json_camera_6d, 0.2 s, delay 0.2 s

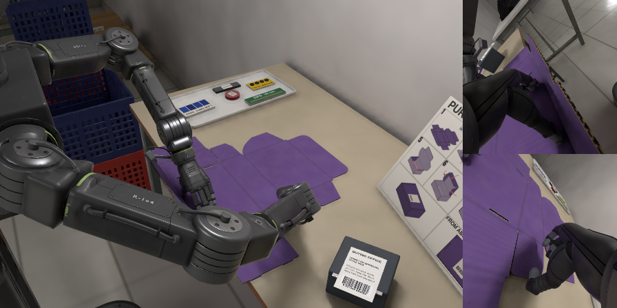R 141 152 1095, 15 67 73, -17 -71 68, 28, tips 13 11 90, 13 68 91, 5 36 62, -8 33 56, -18 33 50. L -100 130 1134, 4 80 60, -54 -48 69, 81, tips 12 11 103, 18 -89 104, 3 -90 105, -11 -90 102, -24 -88 86. Base. Camera 802, -3 -80 -60
{"right": {"position": [0.141, 0.152, 1.095], "rotation": [-0.973, 0.231, -0.008, -0.174, -0.709, 0.683], "gripper": 0.028, "thumb": [0.013, 0.011, 0.090], "index": [0.013, 0.068, 0.091], "middle": [0.005, 0.036, 0.062], "ring": [-0.008, 0.033, 0.056], "little": [-0.018, 0.033, 0.050]}, "left": {"position": [-0.100, 0.130, 1.134], "rotation": [-0.839, 0.351, -0.417, -0.543, -0.484, 0.686], "gripper": 0.081, "thumb": [0.012, 0.011, 0.103], "index": [0.018, -0.089, 0.104], "middle": [0.003, -0.090, 0.105], "ring": [-0.011, -0.090, 0.102], "little": [-0.024, -0.088, 0.086]}, "base": [0.000, 0.000, 0.000]}

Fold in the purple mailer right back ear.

{"right": {"position": [0.142, 0.152, 1.096], "rotation": [-0.973, 0.231, -0.007, -0.173, -0.708, 0.684], "gripper": 0.028, "thumb": [0.012, 0.011, 0.090], "index": [0.013, 0.068, 0.091], "middle": [0.005, 0.036, 0.062], "ring": [-0.009, 0.033, 0.056], "little": [-0.018, 0.033, 0.050]}, "left": {"position": [-0.065, 0.077, 1.199], "rotation": [-0.714, 0.438, -0.546, -0.699, -0.405, 0.590], "gripper": 0.081, "thumb": [0.012, 0.011, 0.103], "index": [0.018, -0.089, 0.104], "middle": [0.003, -0.089, 0.105], "ring": [-0.011, -0.090, 0.102], "little": [-0.024, -0.088, 0.086]}, "base": [0.000, 0.000, 0.000]}
